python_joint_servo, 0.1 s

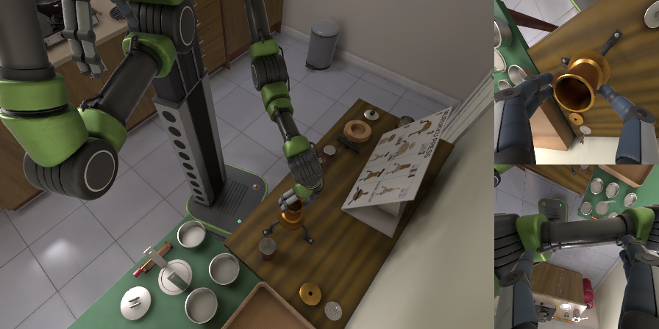R joints 80 80 130 0 111 0, 111 -395 1627, 0 0 -100, 18 -98 0, 126, tips 0 -75 146, 12 74 147, -12 74 147. L joints -52 45 44 -22 -90 -86, 472 -282 1045, -23 -21 -95, 71 63 -31, 69, tips 0 44 146, 12 -43 147, -12 -42 147. Torso joints 823. Base. Camera 516 -705 1901, -25 50 -83, 91 41 -3
right.servo_j([1.404, 1.389, 2.261, 0.007, 1.937, -0.006])
right.gripper.move(0.126)
right.move_thumb(0.000, -0.075, 0.146)
right.move_index(0.012, 0.074, 0.147)
right.move_middle(-0.012, 0.074, 0.147)
left.servo_j([-0.904, 0.783, 0.765, -0.380, -1.565, -1.507])
left.gripper.move(0.069)
left.move_thumb(0.000, 0.044, 0.146)
left.move_index(0.012, -0.043, 0.147)
left.move_middle(-0.012, -0.042, 0.147)
torso.move(0.823)
base.move(0.000, 0.000, 0.000)

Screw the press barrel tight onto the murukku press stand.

left.servo_j([-0.906, 0.775, 0.779, -0.301, -1.789, -0.919])
